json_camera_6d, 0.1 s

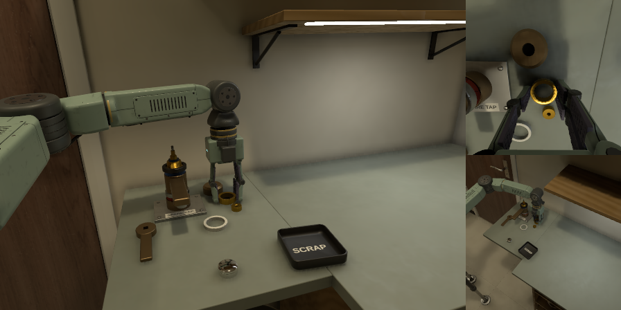R -16 98 723, 4 95 31, 96 -12 25, 45. Camera 339, -4 -95 -31
{"arm": {"position": [-0.016, 0.098, 0.723], "rotation": [-0.275, -0.289, 0.917, 0.960, -0.123, 0.250], "gripper": 0.045}}

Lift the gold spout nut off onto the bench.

{"arm": {"position": [-0.017, 0.099, 0.724], "rotation": [-0.275, -0.288, 0.917, 0.961, -0.122, 0.250], "gripper": 0.060}}
